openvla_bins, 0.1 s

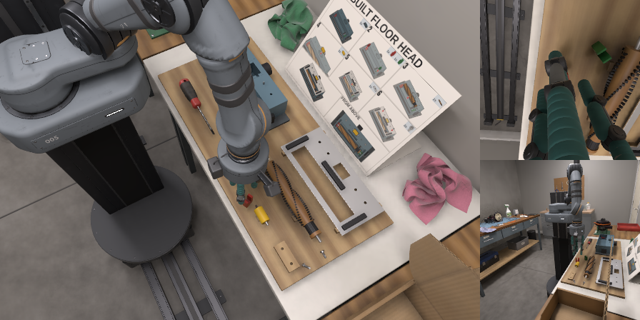R 7 67 873, 0 45 89, 13 -89 44, 45. Base. Camera 894, 0 -45 -89

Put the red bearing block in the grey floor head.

128 128 128 128 128 128 89 128 128 128
